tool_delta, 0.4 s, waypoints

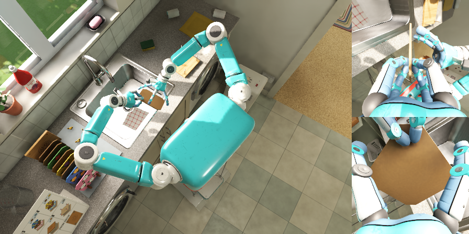R -166 1231 586, -49 70 -53, 14 66 74, 126, tips 0 -92 109, 93 0 110, 0 92 111, -93 0 110. L -227 1184 561, 54 72 43, -12 -44 89, 4, tips 0 9 122, 9 0 122, 0 -9 122, -9 0 122. Base. Camera 1438, -2 93 35, 100 3 0

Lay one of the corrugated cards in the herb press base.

R500500512500500501500t500499501i501500500m500501500r499500500 L500500500500500501496t500485491i479500486m500521486r521500486 B500500500
